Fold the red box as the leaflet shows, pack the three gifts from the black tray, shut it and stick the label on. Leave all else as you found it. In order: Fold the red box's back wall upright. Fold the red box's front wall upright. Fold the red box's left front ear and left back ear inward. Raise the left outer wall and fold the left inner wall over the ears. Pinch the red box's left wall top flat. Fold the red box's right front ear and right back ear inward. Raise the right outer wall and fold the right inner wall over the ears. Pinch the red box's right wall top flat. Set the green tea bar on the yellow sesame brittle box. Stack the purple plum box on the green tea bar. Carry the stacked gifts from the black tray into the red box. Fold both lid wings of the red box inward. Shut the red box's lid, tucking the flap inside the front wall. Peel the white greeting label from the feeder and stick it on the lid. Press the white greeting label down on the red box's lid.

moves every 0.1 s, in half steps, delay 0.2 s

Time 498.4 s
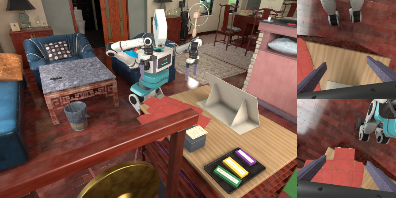C532 R500653578500600500565500576128e431608597 L588672611500600500565500576128e609618682

hold
L515494506497484512500
L540486515489460531500
L559480520484446542500
L561478520483444546500
L561476517484444545500
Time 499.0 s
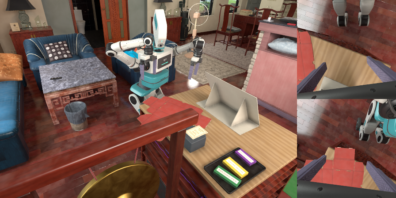C532 R500653578500600500565500576128e431608597 L598669614478597487536520591128e619621692

L564474517484444545500
L565474518484444545500e538536591
L566474516484444545500e528534591
L569472508484444545500
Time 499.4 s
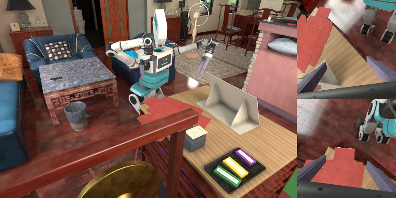C532 R500653578500600500565500576128e431608597 L610664617459584465491535593128e630630712

L573470496486444546500
L578470478484444545500
L584470462484444545500
L590470450484442545500
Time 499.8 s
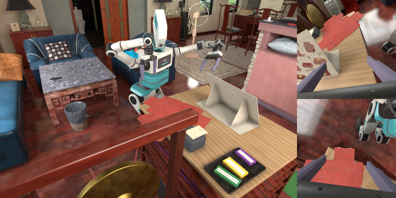C532 R500653578500600500565500576128e431608597 L627657616455562436441533574128e633638727

L593468442484442545500e503514507
L595468441482444544500
L596470444484444542500
L570480458489458531500
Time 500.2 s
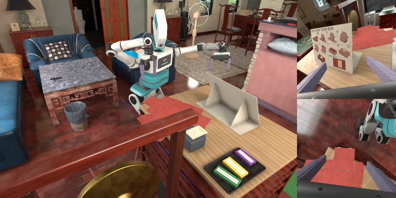C532 R500653578500600500565500576128e431608597 L650650603474537411405509531128e634642729

L530490481494480513500
hold
hold
L498500499
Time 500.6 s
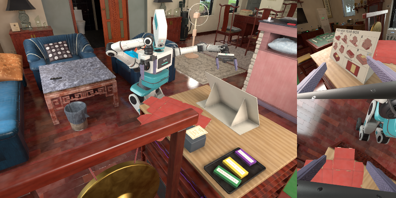C532 R500653578500600500565500576128e431608597 L657647599484531406401500517128e634643728

hold
L498500499
L498500499
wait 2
L492502504504502498460
L459516532518508488460
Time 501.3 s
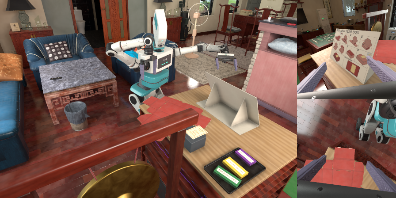C532 R500653578500600500565500576128e431608597 L656647599484531406402500517128e634643728

L424530562530514477460
L409534576535518473500e483454554
L409538581538520473460e481454543
L418538585542522470460e480460537
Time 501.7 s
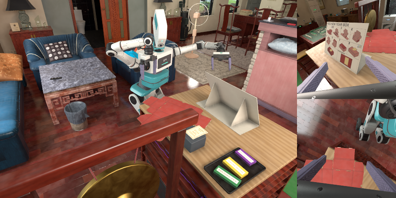C532 R500653578500600500565500576128e431608597 L640654613482554418405512529089e632636737

L434538593543522469460e480462525
L451534604547522467460
L465532612550524466460
L476532617551524464479
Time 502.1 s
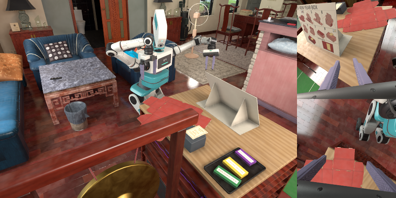C532 R500653578500600500565500576128e431608597 L627661631486578439414521546021e627628744

L484530620552524463500
L487526622552526463500
L487522615550524466500e483470508
L493514570532514478500
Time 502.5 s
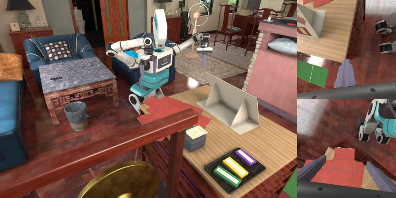C532 R500653578500600500565500576128e431608597 L623667657503596473431522569000e624623748

L499504523
L501502503504502501500
L500500500
hold
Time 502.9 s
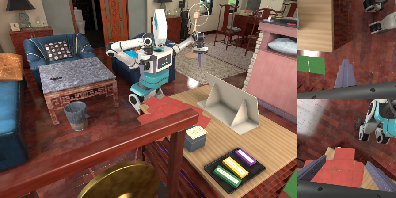C532 R500653578500600500565500576128e431608597 L622669666512598486438518576000e622620748

hold
B500500504
B500500512
B500500520
B500500528
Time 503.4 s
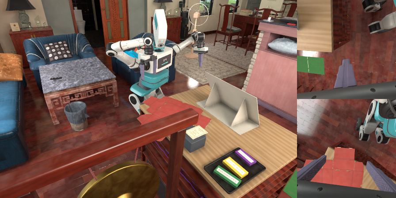C532 R501653577500600500564500577128e432608596 L623669667511598487437518576000e621620750

L499500502 B500500535
R502500501 B500500542
B500500549
L502500501 B500500556
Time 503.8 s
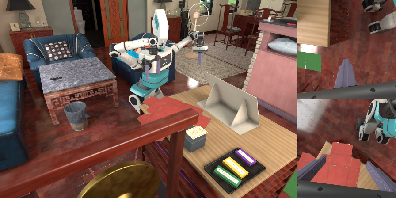C532 R514653577500600500555500583128e443608588 L624669680513598488429518568000e614620762

B500500562
R501500498 B500500566
B500500570
R502500501 B500500574
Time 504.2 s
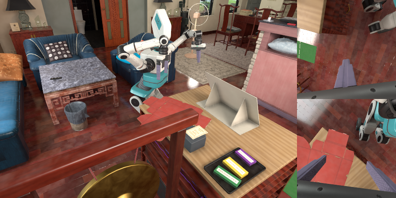C532 R532653580500600500541500591128e463608577 L624669699515598490419518556000e598620780

L499500502500498500500 B500500577
B500500579
B500500580
B500500580
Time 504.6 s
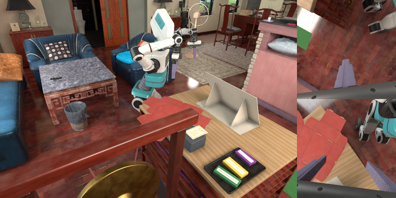C532 R559653589500600500516500599128e490607570 L616669729517598494407518531000e573620799

B500500580
B500500579
B500500577
B500500573
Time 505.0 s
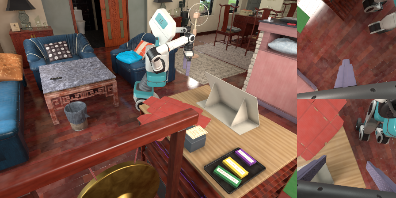C532 R580653603500600500494500600128e520607569 L605669751518598498402518510000e544620811

B500500569
B500500565
B500500560
B500500555
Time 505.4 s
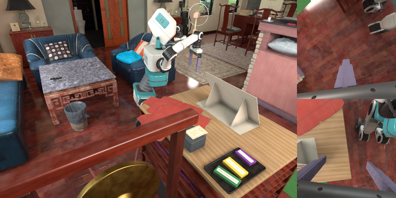C532 R597653621500600500472500596128e546607574 L588669771518598502402518488000e516620816

L501500498 B500500548
R499500497 B500500541
B500500534
B500500527
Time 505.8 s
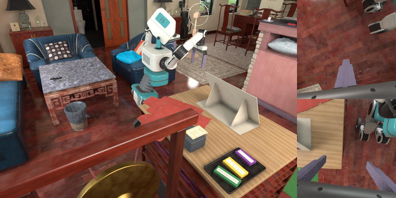C532 R606653636500600500456500590128e563608581 L573669783517598505406518472000e496620815

B500500518
B500500510
R498500499 L503500499 B498500503
L503500499500502500500 B492500500
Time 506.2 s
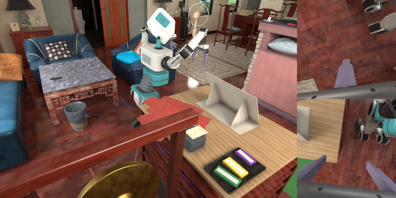C532 R610653643500600500450500586128e569608584 L566669787517598506408518465000e488620814

B482500500
L497498498500500500500 B471500500
B461500500
L498498499 B453500500
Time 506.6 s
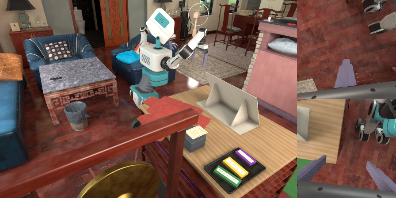C532 R605653641500600500449500586128e563608580 L562669785516598506408517466000e482620811

B446500500
B441500500
B437500500
B435500500
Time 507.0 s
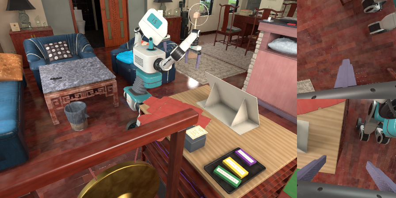C532 R586653629500600500450500586128e542608568 L543669774516598506408517466000e462620799

B436500500
B438500500
B441500500
B446500500
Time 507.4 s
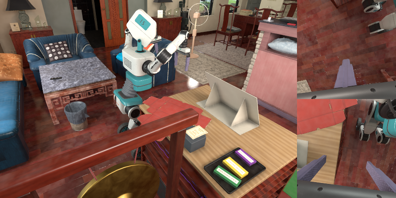C532 R558653613500600500450500586128e517608554 L515669757516598506408518466000e437620784

B453500500
B461500500
B470500500
B480500500
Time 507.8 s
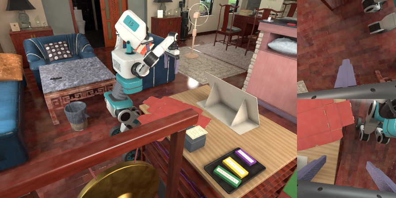C532 R539653602500600500450500586128e499608543 L496669746517598506408518466000e419620773

B491500500
B499500498
B501500491
B500500483
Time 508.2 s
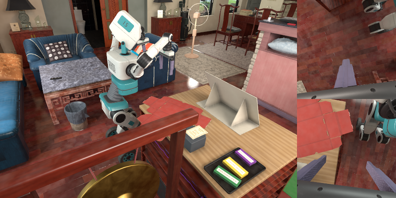C532 R535653599500600500450500586128e494608540 L491669743517598506408518466000e414620771

B499500475
R499500497 L501500498 B500500468
B500500460
B500500453
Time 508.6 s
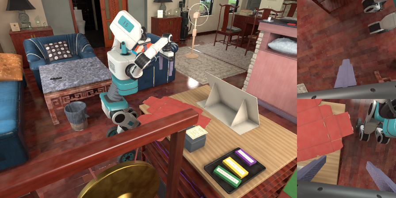C532 R532653593500600500455500589128e486608536 L497669740517598505406518471000e424620772

B499500447
B499500442
B500500436
L501500498 B500500431
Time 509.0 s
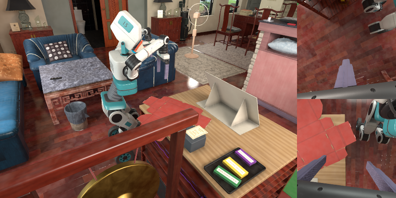C532 R523653579500600500469500595128e468608529 L511669729517598502403517486000e445620772

B500500428
R498500499 B500500425
B500500422
B500500420
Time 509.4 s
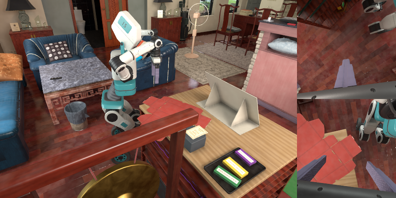C532 R504653559500600500493500600128e441608524 L530669707517598498402517511000e473620766

B500500420
B500500420
B500500420
B500500422
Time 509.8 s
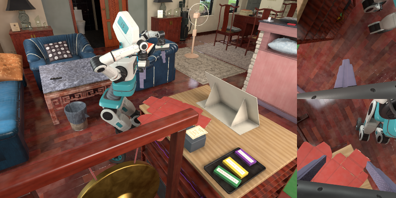C532 R484653545500600500515500599128e411608526 L542669685516598494407517532000e502620752

B500500425
B500500428
B500500431
B500500436
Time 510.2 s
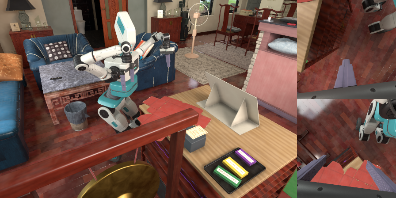C532 R456653536500600500541500591128e384608535 L549669655514598490418517555000e526620733

B500500441
B500500447
B500500454
B500500461
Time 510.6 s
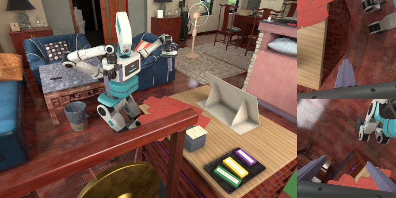C532 R438653534500600500556500583128e365608546 L549669635513598488429517568000e541620715

L501500503 B500500467
B500500475
R503500499 B500500483
L502500501 B500500491
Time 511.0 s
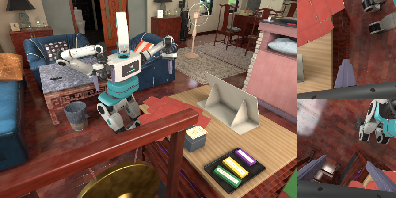C532 R424653534500600500566500576128e355608554 L547669621511598487438517576000e548620703

hold
hold
hold
hold
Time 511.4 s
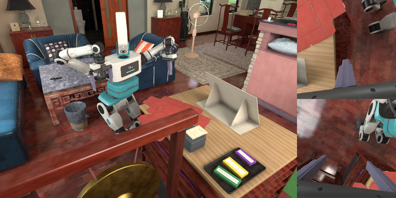C532 R423653534500600500567500574128e354608555 L547669620511598486439518577000e549620702

hold
Re501514481
Re500526468
R501514491504502493500
R504552466517508478500
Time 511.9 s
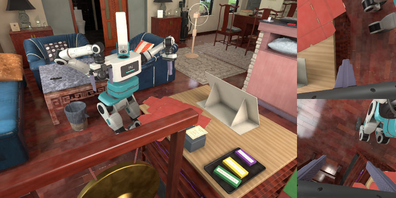C532 R423653534500600500567500575128e354611551 L547669620511598486439518577000e549620702

R503580449525510466500
R503572456522508471500e475636447
R506548473515506481500e495600465
R507534478512504486500e493558488
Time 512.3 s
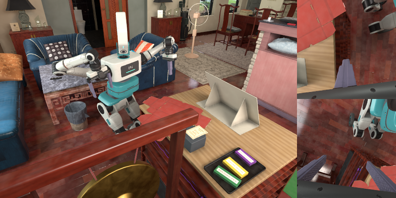C532 R423666526518597513569478569128e348636540 L547669620511598486439518577000e549620702

R504536476511504488500e483516515
R501536477512506486500e475494529
R511544473515512481500
R526558465520524477500
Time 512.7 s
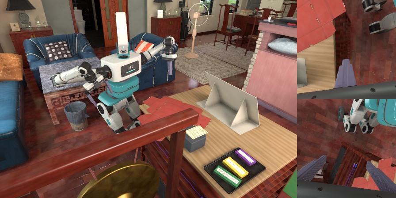C532 R425674521530593522568463564128e345643541 L547669620511598486439517577000e549620702

R546554471521538483500
R568534488519552494500
R584516504517560504500
R593506512515564510500
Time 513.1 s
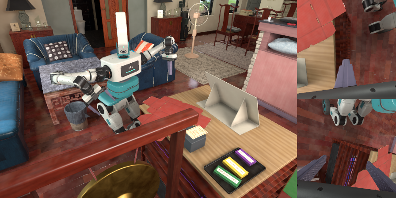C532 R433685515548584527573445540128e343642543 L547669620511598486439518577000e549620702

R594502518515564513500
R589500519514562512500
R585500517514562512500e592606415
R589500515517564511500
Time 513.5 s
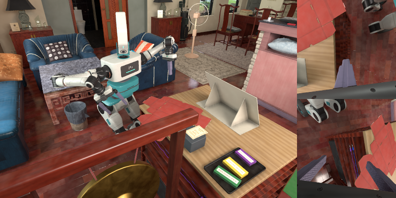C532 R455687519550586511587451489128e353651532 L547669620511598486439518577000e549620702

R595498516517566511500 L493504493
R597500520515570513500 L465522469497504498500
R598500523515572513500e656500463 L435538446493506496500
R598502523517570514500e634460477 L425544437492508494500
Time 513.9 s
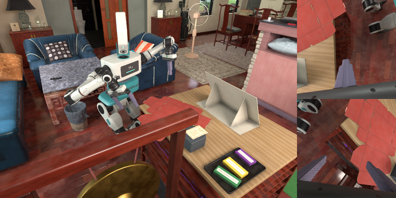C532 R473687522545590500576462448128e385669516 L545670618511598486439518577000e549619699

R595502524517570514500e622434491 L424544434491508496500
R595502524517570514500 L423544436492508497500
R594502525518570512500 L423544436492508497500
R594504525518570512500e602416528 L424544434491508496500e481478417
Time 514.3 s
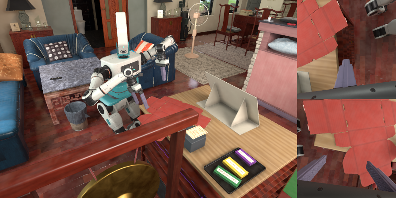C532 R494687527530595490541478411128e416659514 L529680604514597480445525580000e549614684

R596502526517570511500e593400541 L422544433491508496500e473478412
R594498525517572511500e604438556 L422542433491508496500e469484407
R595504528518570512500 L432538440492508497500
R587510525515562510500 L460522466
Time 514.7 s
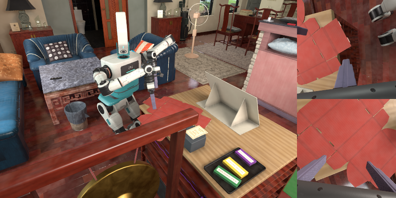C532 R515687533513599490490491401128e441643524 L512690590517595474451531581000e543609664

R575516524514554507500 L486506488
R557532519511542505500 L499500497497500501500
R540550513508528503500
R520564506 L500500500
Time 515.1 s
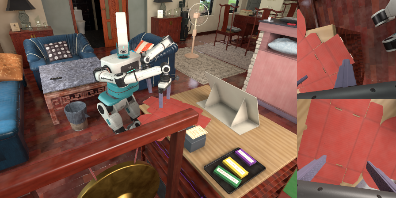C532 R534690538500600498445498416128e461641540 L504694583517594471453534582000e541609657

R508566503501504498500
R501544498501500498500
hold
hold
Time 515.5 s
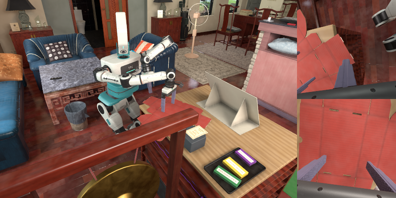C532 R536702539499600500440499420128e463648541 L504694583517594470453534582000e541609657

hold
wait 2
L502500501
hold
L502500501
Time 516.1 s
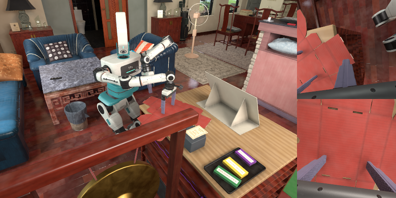C532 R536703539500600500440500420128e462648541 L504694583517594470453534582000e541609658

hold
hold
R500502500
R500506500
R500510500
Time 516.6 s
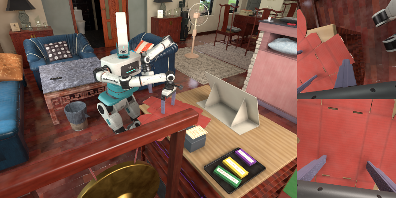C532 R536703539500600500440500420128e462648541 L505694584517594470453534582000e541609658

R500512500
R500512500
R500510500
R500500500
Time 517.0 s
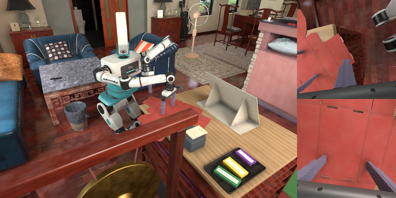C532 R537705539500600500440500420128e462649540 L505694584517594470453534582000e541609658

hold
hold
hold
hold
hold
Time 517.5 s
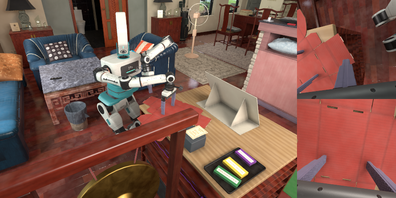C532 R536705539500600500440500420128e462649540 L505694584517594470453534582000e541609658

R500502500
R500508500
R497514501
R480514501500498500500
R460514502502494501500
R448516501502490501500
R447516500501490503500
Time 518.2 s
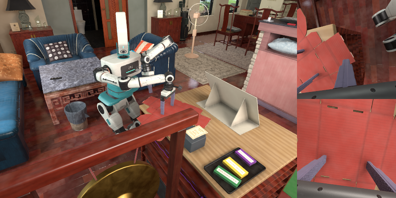C532 R533705540501600499442500418127e458649536 L505694584517594470453534581000e541609658

R446516502502490504500
R446516502502488504500
R447516503502484504500
R447516503502480504500
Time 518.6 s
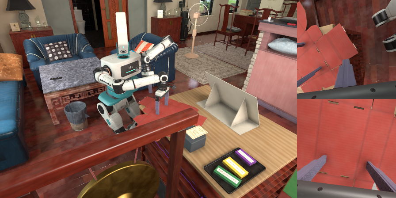C532 R523705540502600499449500414128e449651528 L505694584517594470453534581000e541609658

R451516505502478504500
R455516506502474504500
R463516509501470503500
R472516510501470503500
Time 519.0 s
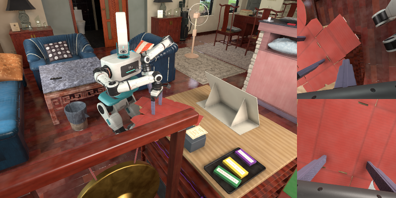C532 R514705541502600500465500406128e441651523 L505694584517594470453534581000e541609658

R482516509502468504500
R490516510501466506500
R499516512501464503500
R505516513499464502500
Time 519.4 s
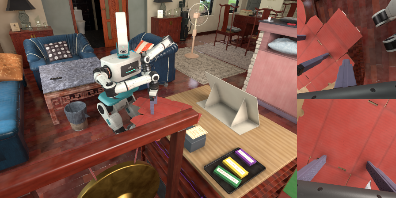C532 R510705543501600500486500401128e439652522 L505694584517594470453534582000e541609658

R510516514499464502500
R512516515499464502500
R518516517500464500500
R522514517500466500500
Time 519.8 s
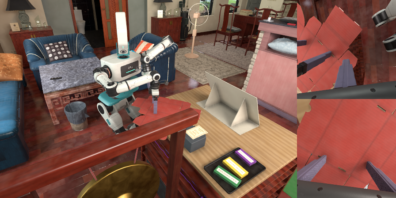C532 R512705546500600500511500401127e442652523 L505694584517594470453534582000e541609658

R525514517500464500500
R526514518500464500500
R528514519500466500500
R528514519501468498500
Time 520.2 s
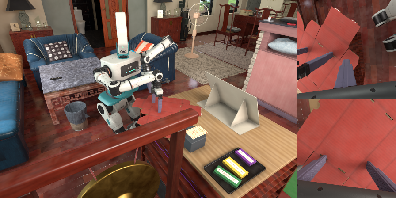C532 R516705549499600500535500406128e447651526 L505694584517594470453534582000e541609658

R518514512501478498500
hold
hold
hold
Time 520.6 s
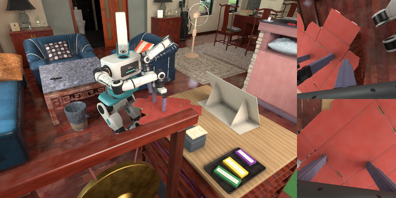C532 R520705551500600500548500412128e450651528 L504694584517594470453534582000e541609658

R492514494
R478514485
R465516476
R463516473
R463516473
